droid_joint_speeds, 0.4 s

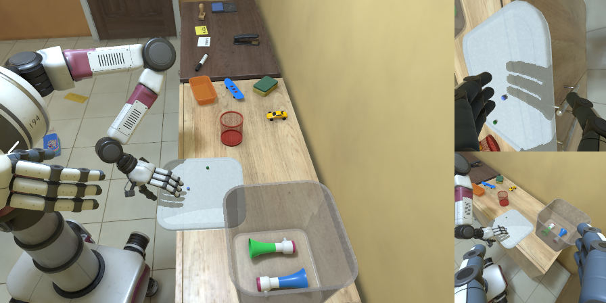R joints 170 57 50 129 -47 -42 84, 398 -110 516, 47 64 -61, 87 -47 17, 126, tips 0 -75 145, 23 74 147, 0 74 147, -23 74 147. L joints 89 39 39 141 10 82 -53, 380 192 26, 62 1 -78, -78 -1 -62, 105, tips 0 62 145, 23 -62 147, 0 -60 146, -23 -60 147. Torso joints 337. Camera 711 -366 903, -14 66 -74, 98 20 -1

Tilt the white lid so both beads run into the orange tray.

[0.00, 0.00, 0.00, 0.00, 0.00, 0.00, 0.00, 0.00, 0.000, 0.000, 0.000, 0.000, 0.000, 0.000, 0.000, 0.000, 0.000, 0.000, 0.000, 0.000, -0.25, -0.03, -0.17, 0.00, -0.66, 0.35, 0.08, 0.30, 0.000, -0.025, 0.000, 0.000, 0.013, 0.000, 0.000, 0.019, -0.001, 0.000, 0.013, 0.000, 0.001]
